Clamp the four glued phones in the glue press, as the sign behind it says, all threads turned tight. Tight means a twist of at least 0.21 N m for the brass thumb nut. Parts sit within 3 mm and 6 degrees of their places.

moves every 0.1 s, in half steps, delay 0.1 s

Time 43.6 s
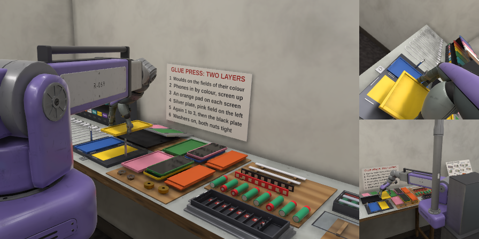C515 R447583521501600502428500569079t515497622i524590623m506591623r492529564l483531557e463532479

R477568484
R500584491
R506580493
R506552493
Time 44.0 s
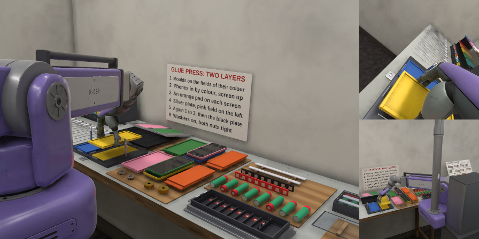C515 R440594518500600502429499570079t515497622i524590623m506591623r492529564l483531557e457541476

hold
R501500497
hold
hold
R501504497
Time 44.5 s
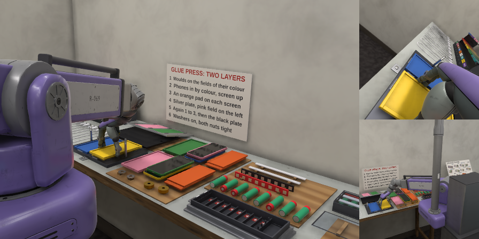C515 R440601517500600502428499570079t515497622i524590623m506591623r492529564l483531557e457547475

R501508497
R501506497
hold
hold
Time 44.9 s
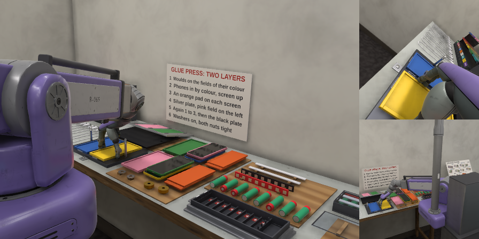C515 R440603517500600502429499570079t515497622i524590623m506591623r492529564l483531557e457548475

Rt501520500i499491501m500491499
Rt500507501i500497501m500497500r500500499
Rt500499500i500501500m500501500r500500501
Rr499500500
Rt500499500i500501500m500501500r500500499
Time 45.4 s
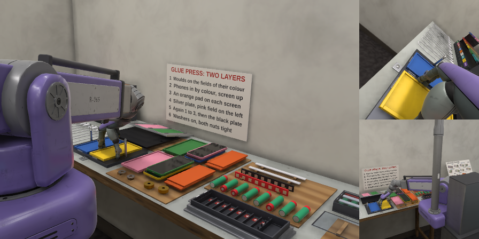C515 R440603517500600502429499570082t515495622i524591622m506592623r493529565l483531557e457548475

Rm500501500r500500499
Rt500498500i500502499m500503500
Rt500498500m500502500
Ri500502499m500502500r500500501l500500501
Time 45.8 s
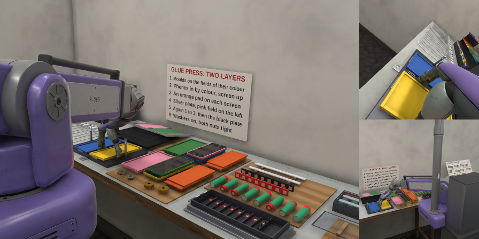C515 R440603517500600502429499570085t515493622i524593622m506594623r493529565l483531557e457548475

Ri500505499m500505500r499501505l500500502
R501498497502498499500t500501500r499501505l499501507
R507490492515498504500t500502500l500500508
R513484490526496512500t500502500r500501503l499501509
R508486494520496510500t500502500i500501500r500501503
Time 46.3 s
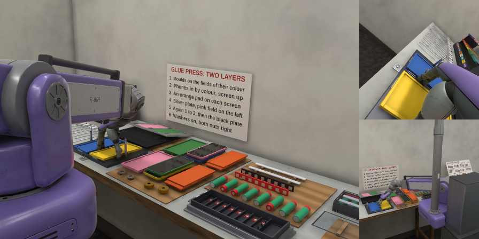C515 R440602517500600506428496569090t515493622i524598621m506599623r492530570l483531562e458548473

R500494504r500501503l500501505
R495500509503500501500r499501503
R495500509r499501503l500501502
R495498509l500501502
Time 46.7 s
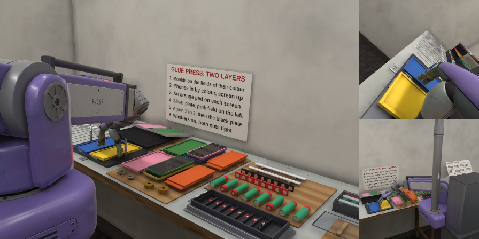C515 R441601518495599515427486567089t515495622i524599621m506599623r492531575l482531569e460549470

R495498509
Rt500501500r500500501
hold
hold
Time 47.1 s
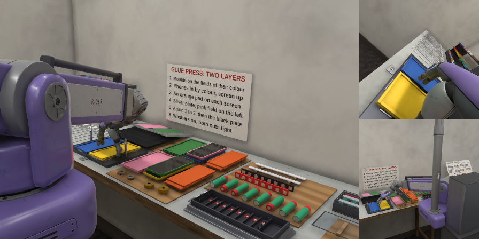C515 R440601519495599515427486567089t515495622i524599621m506599623r491532578l481532570e459549472

R503468497
R511438490499500498500t500502500i500498501m500499500
R533428480496500495500t500505500i500495501m500495500
R557438471493500490500
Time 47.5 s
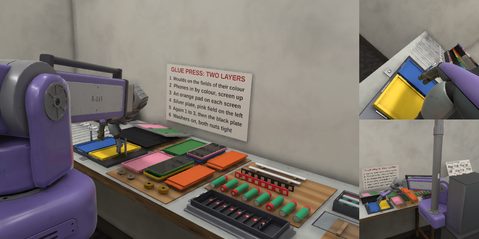C515 R441595519495599515427486567088t515496622i524598621m506599623r491532578l481532570e460545471

R578454464490500487500t500505500i500497501m500495500
R586468458488498484500t500501500i500498501m500499500
R592476455487498482500t500502500i500499500m500499500
R592478455487500482500m500499500
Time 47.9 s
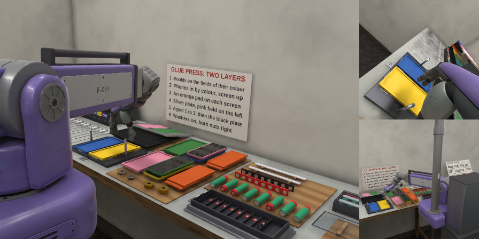C515 R455585512503600509426496568078t515501622i524593622m506594623r491532578l481532570e468534468

R592480455487500482500
R588488457487500482500
R570518465489500485500
R546550476491500491500
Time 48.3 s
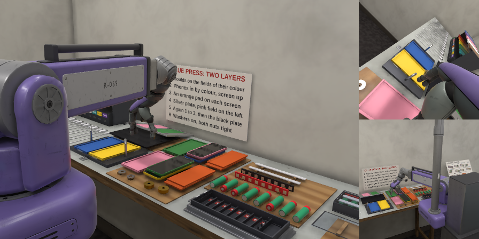C515 R473582503515599501427511567076t515502622i524593622m506593623r491532578l481532570e478528464

R525574486
R509576496
R501550497
R499520498
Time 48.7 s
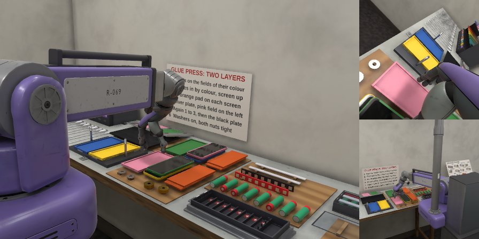C515 R479594500519598497427516567076t515502622i524593622m506593623r491532578l481532570e481538464

R501502497
hold
hold
hold
R494454505t500498500i500502500m500502500
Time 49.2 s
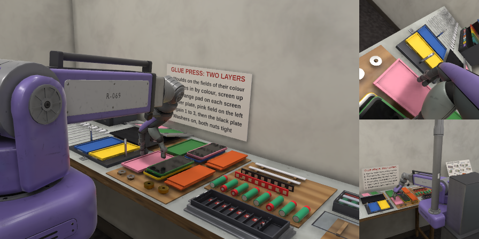C515 R479597500519598497427516567076t515502622i524593622m506593623r491532578l481532570e481540464

R483418515503500501500t500494500i500505499m500505500
R458434537509500509500t500494500i500506499m500506500
R436478561513500518500
R423508576515500522500t500498500
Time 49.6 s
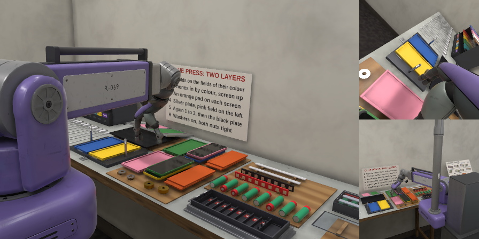C515 R473586505515599500427511567086t515497622i524598621m506598623r491532578l481532570e479532466

R419518577516500521500
R418524575516500521500
R423530571516500521500
R441552554512500516500
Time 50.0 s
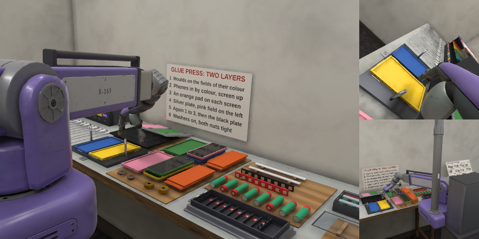C515 R457590521501600510426494567089t515496622i524599621m506599623r491532578l481532570e472538475

R461566534510502511500
R480550518
R490520507
R495502503
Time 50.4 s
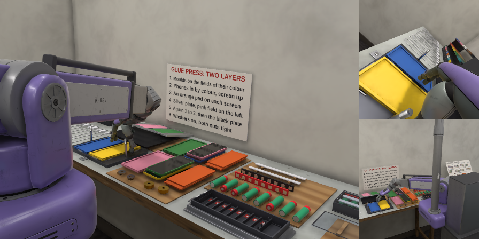C515 R450601528495599515427486568089t515496622i524599621m506599623r491532578l481532570e468549481

R495498503
hold
hold
hold
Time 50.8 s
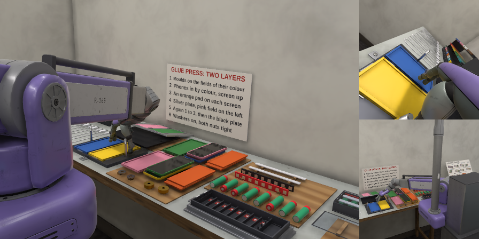C515 R449601529495599515427486567089t515496622i524599621m506599623r491532578l481532570e467550482

R507466492t500501500i500498501m500499500
R518438483499500498500t500504500i500495501m500496500
R539438460494498492500
R559456442489498485500t500505500m500495500
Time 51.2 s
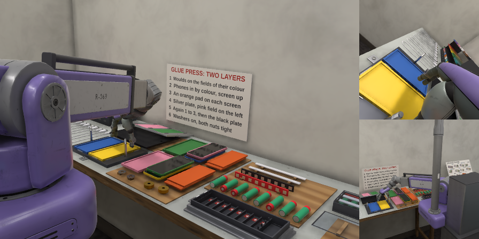C515 R451593527496599514427487567084t515498622i524595621m506597623r491532578l481532570e468545480

R572470431487500482500t500502500i500498501m500501500
R575474428487500482500t500502500m500498500
R576474427485500483500
R575478428484500481500t500501500
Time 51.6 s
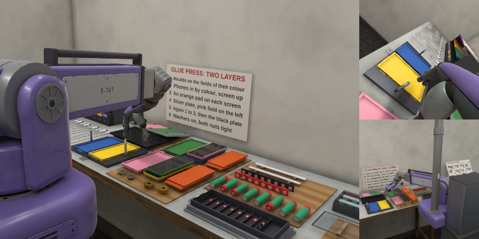C515 R465587513507600506426501568078t515501622i524593622m506595623r491532578l481532570e474536472

R568498433485500483500
R557522443488498484500
R539550464
R517568483
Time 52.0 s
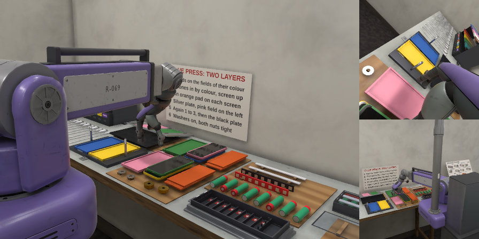C515 R478589501518598498427515567076t515502622i524593622m506593623r491532578l481532570e480532464

R505550496
R501520497
hold
hold
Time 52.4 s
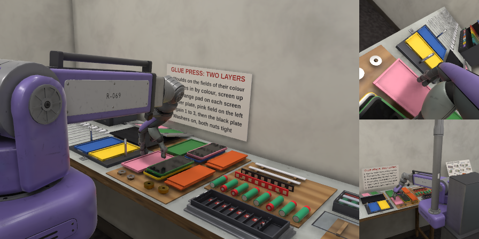C515 R479597500519598497427516566076t515502622i524593622m506593623r491532578l481532570e481540463

R499512498
R500522496499502498500
R500518496
R499506498500500500500
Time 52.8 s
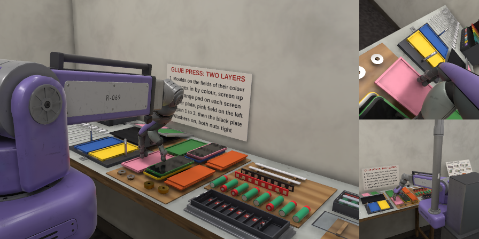C515 R479600500520598497427517567076t515502622i524593622m506593623r491532578l481532570e481542463

R494500505
R487498510
R484498514
R484498514
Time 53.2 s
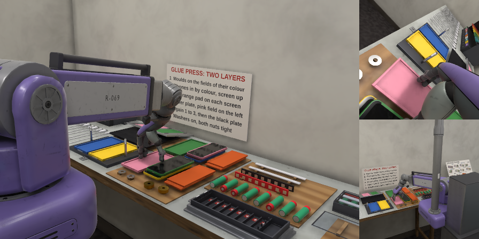C515 R478600501520598497427517567076t515502622i524592622m506593623r491532578l481532570e480542464

R491498509
R498498501
R516488486502500504500
R532480474503500507500
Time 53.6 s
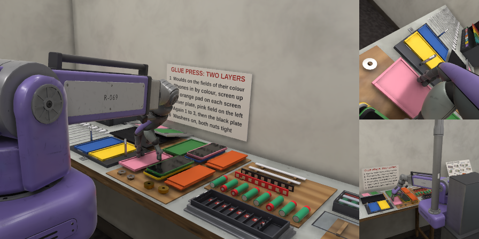C515 R476600503519598497427517566076t515502622i524592622m506593623r491532578l481532570e478542466

R553484462506502513500
R567494454507502519500
R575502448507502521500
R572502451508500518500
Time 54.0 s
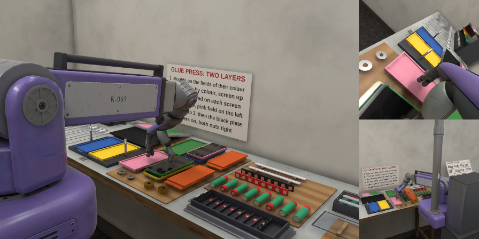C515 R487598495509600501427506568076t515502622i524592622m506593623r491532578l481532570e489542459

R547502467505500511500
R519500484
hold
hold
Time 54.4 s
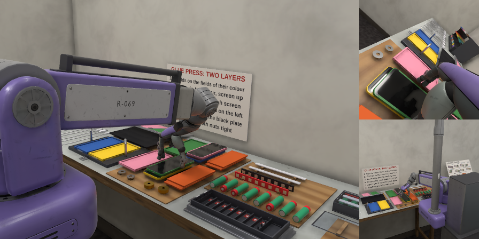C515 R494599490502600504426499568076t515502622i524592622m506593623r491532578l481532570e500544453

hold
R500512500
R500522500499500503500
R502518499
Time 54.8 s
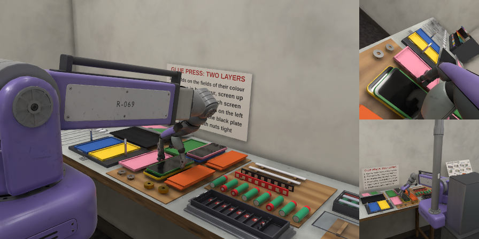C515 R494600490503600504426499568076t515502622i524592622m506593623r491532578l481532570e500545453

R502506499500500500500
hold
R499500498
hold
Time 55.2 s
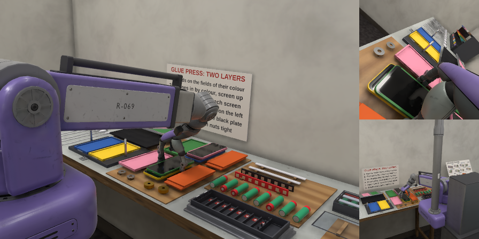C515 R494602490502600503426499568076t515502622i524592622m506593623r491532578l481532570e501547453

hold
Rt500501500i500498500m500499500
Rt500504500i500495501m500495500
Rt500504500
Rt500504500m500495500
Rt500499500i499500500m500495500
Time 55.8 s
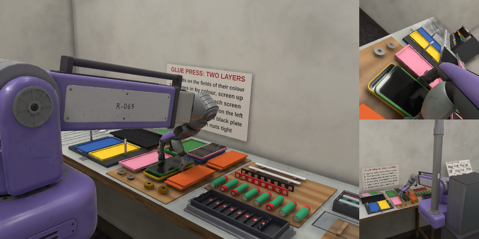C515 R494602490502600503426499568071t515504622i524589623m506589623r491532578l481532570e501547453

Rt500505500i500498500m500498500r500499499l501500500
Rt500517499i500493501m500493499r500499496l502500497
Rt501528497i499487501m500488498l502499496
Rt501528497i499486501m500486498r500499496
Rt502529496i499485501m500485498r500499496l502499496
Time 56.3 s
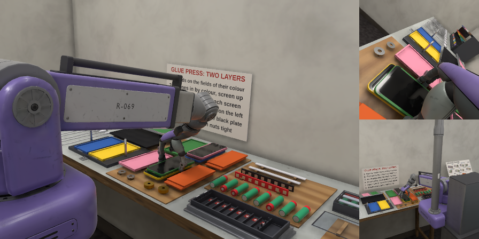C515 R494602490502600503426499568068t515506622i524588623m506588623r491531575l482532568e501547453

R501496497r500499496l502500496
R501482497r500499496l501500496
R499470498r500499496l501500496
R499474498
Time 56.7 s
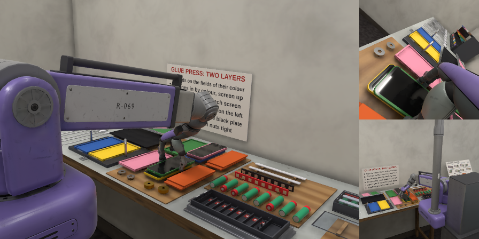C515 R494601490502600503426499568067t515505622i524587623m506587623r491530572l483531562e501546453

R499486498r500499496l501500497
hold
Rr500500496l500500498
hold
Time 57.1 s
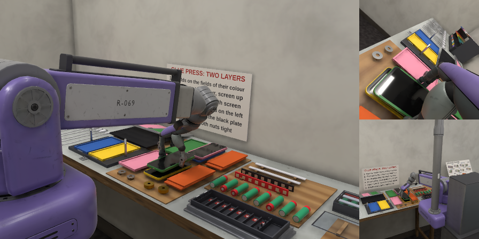C515 R494598490502600503426499568067t515505622i524587623m506587623r492529568l483531558e500544453

R512494488r500500496
R532490470498500501500
R549490453
R557496443497502503500
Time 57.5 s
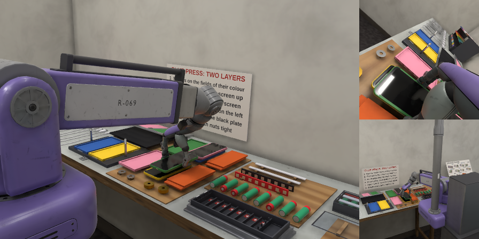C515 R498597487502600503426500568067t515505622i524587623m506587623r492528565l483531557e503543451

R559506442
R556516445496500502500
R541518459
R520510477
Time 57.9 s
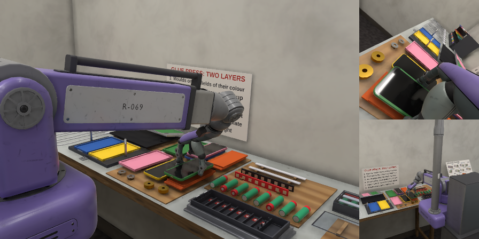C515 R509599476500600501427499568067t515505622i524587623m506587623r492528565l483531557e513544443

hold
hold
R500496500
Rt503530495
hold
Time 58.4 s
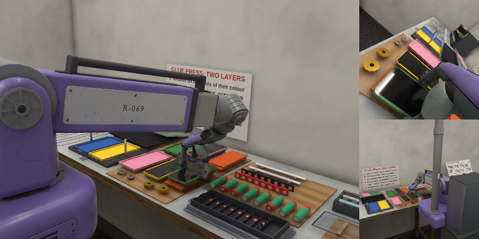C515 R511600474500600501427500568067t515505622i524587623m506587623r492528565l483531557e515546441

R499500498
R499506498
R500506500
R500502500
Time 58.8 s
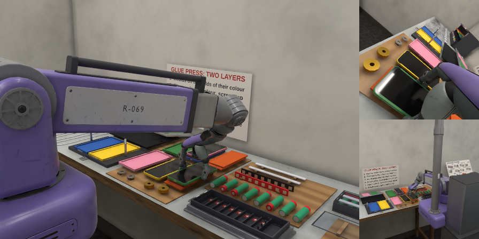C515 R511601474500600501427500568067t516505623i524587623m506587623r492528565l483531557e515546441

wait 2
Rt501515499i499493500m500493499r500500499
Rt500500499i500499500m501500500r500500501
Rt500499500i500501500m500501500r499500500
Rr500500499
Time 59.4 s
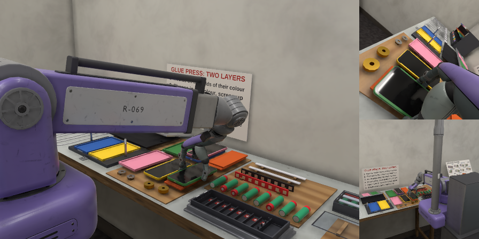C515 R511601474500600501427500568069t516504622i524588623m507588623r492528565l483531557e515546442

Rt500499500i500501500m500501500r500500499
Ri500501500m500501500
R499500498t500496500i500505499m500505500r500500501l500500501
Rt499495500i500507499m500506500r500500503l500499505
Rt499497500r499502506l500500508
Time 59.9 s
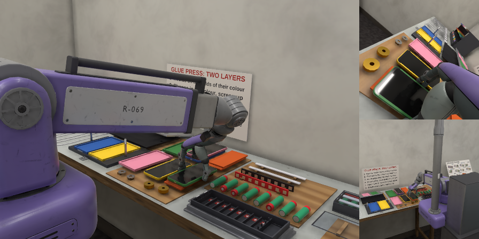C515 R511601474500600501427500568076t516501622i524592622m507591623r492528566l483531557e515546442

Rt499500500r499502506l500501506
R501490497i500501500r500502505l500502508
R501476497i500499500r500501503
R502472499r500501503l500501506
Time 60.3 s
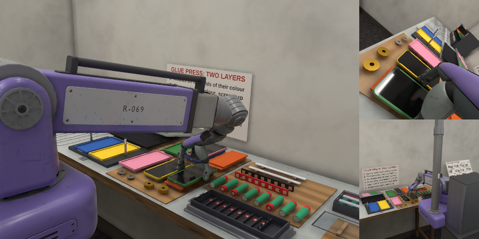C515 R511600474500600501427500568081t515499622i524596621m507595623r492531574l482531566e515546441

R500482500r500501502l500501502
Rr500500502l500501502
R499498498
hold
R496496500i500498501m500498500l500500501
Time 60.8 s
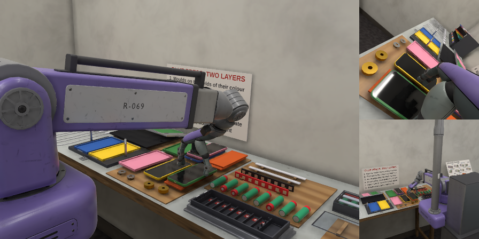C515 R511597474500600501427500568080t515499622i524595622m507595623r492531578l482532570e515543442

R467486513498500501500m499500500
R437476529497500503500t500504500i500496501m500498500r500500499l501500500
R413476540495500504500t500500499i500501500m500499500r499500500l501500501
R408488540496500506500t500502500i500501500
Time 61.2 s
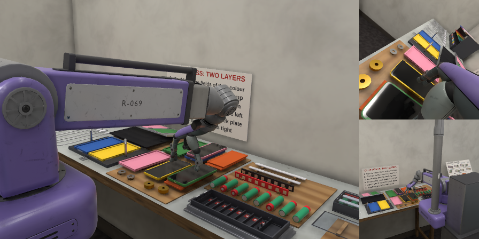C515 R502594478499600499427500568077t515501622i524592622m506593623r492531578l482532570e510541444

R428522531t500501500
R454550519r500500499
R477544508
R492518502501500502500
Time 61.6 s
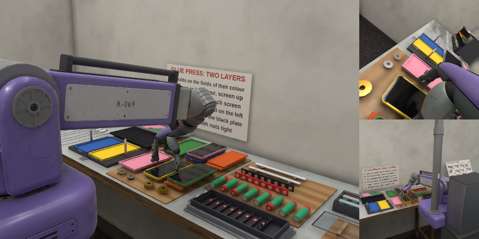C515 R489600484497600497427500568076t515502622i524593622m506593623r491531579l482532571e499544450

hold
hold
R501512497
R503522497
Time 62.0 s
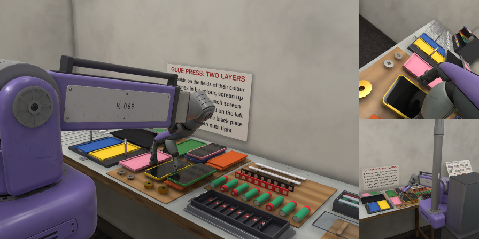C515 R489601484496600498427499568076t515502622i524593622m506593623r491532579l482532571e498546450

R504518498
hold
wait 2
Rt500502500i500497501m500497500
Rt500504500i500495501m500495500
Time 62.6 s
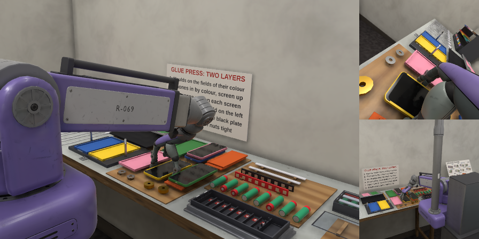C515 R489604484497600498427499568075t515503622i524593622m506593623r491532579l482532571e498549450

Ri500495501m500495500
Rt500503500m500495500
Rt500504500i500499500m500498500
Rt500516499i499494501m500493499r500499496l501500497
Rt501527497i499488501m500488499l502499496
Rt501528496i499487501m500486498r500499496
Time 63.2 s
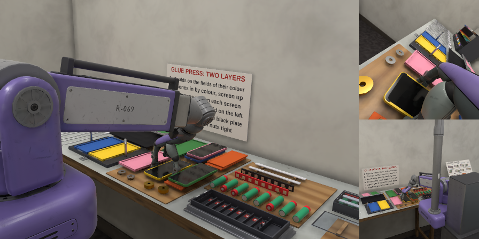C515 R489604484496600498427499568069t515505622i524589623m506589623r491531578l482532570e498549450

Rt502529496i499485501m500485498r500499496l502499496
Rt502528496r500499496l501499496
R499490498r500499496l501499496
R499476498i499487501r500499496l501500496
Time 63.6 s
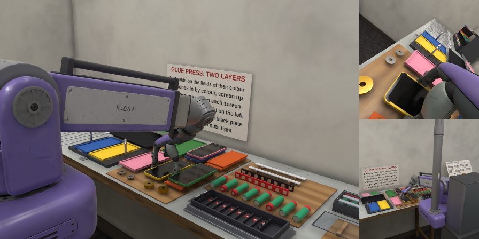C515 R489604484496600498427499568067t515506622i524588623m507588623r491530573l483530564e498549450

R499472498t502530495m499486498r500499496
R501480497r500499496l501500497
Rt502529495r500499496
hold
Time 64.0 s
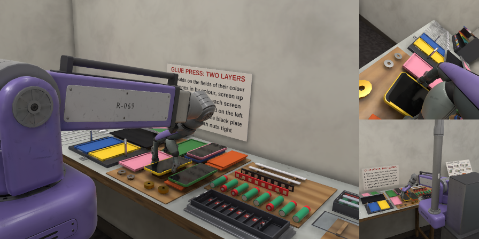C515 R489600484497600498427499568067t515506622i523587623m506587623r492529569l484530560e498546450

Rr500500496l500501499
hold
hold
R490458507
R475424518r500500497
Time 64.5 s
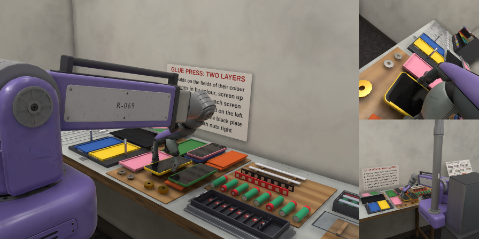C515 R489600484496600497427499568067t515506622i523588623m506587623r492528566l483531557e498546450

R449426537498500501500
R430454553
R417470563499500503500
R415478564499500503500
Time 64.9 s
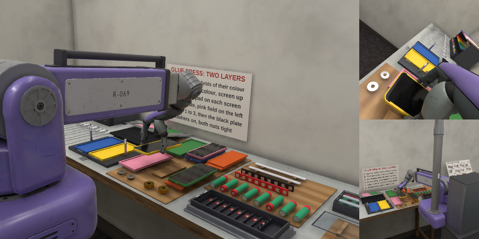C515 R478587493496600496427500568067t515506622i523588623m506587623r492528565l483531557e491536456

R413480565499500503500
R413480565500500504500
R413478565500500504500
R413480565499500503500
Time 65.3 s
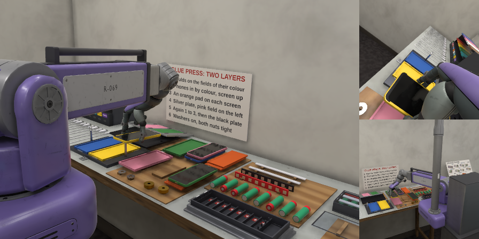C515 R461584506494600494427500568067t515506622i523588623m506587623r492528565l483531557e478533468

R415486564499500503500
R420496559499502503500
R441528543
R467562524501500502500
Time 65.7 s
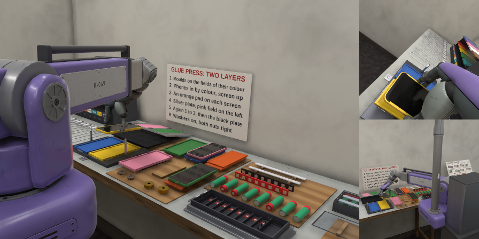C515 R444582518493600493427500568067t515506622i523588623m506588623r492528565l483531557e465531480

R488582508
R498580501
R501552497
R501520497
